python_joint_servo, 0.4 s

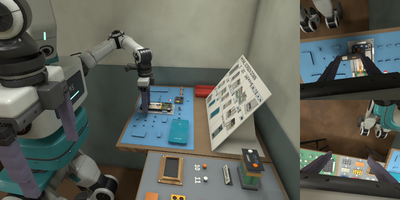R joints 10 134 22 108 -37 101 -152, 292 -330 285, 0 0 -100, 0 100 0, 128. L joints 121 66 -115 125 -78 86 -125, 364 279 44, 1 0 -100, 1 100 0, 71. Torso joints 248. Base. Camera 522 -582 568, -14 86 -49, 99 14 -3
right.servo_j([0.174, 2.340, 0.379, 1.885, -0.647, 1.762, -2.645])
right.gripper.move(0.128)
left.servo_j([2.117, 1.147, -2.008, 2.176, -1.358, 1.499, -2.176])
left.gripper.move(0.071)
torso.move(0.248)
base.move(0.000, 0.000, 0.000)

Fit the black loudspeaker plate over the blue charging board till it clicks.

right.servo_j([0.174, 2.340, 0.379, 1.886, -0.648, 1.761, -2.644])
left.servo_j([2.134, 1.339, -2.018, 2.230, -1.411, 1.581, -2.312])
left.gripper.move(0.069)
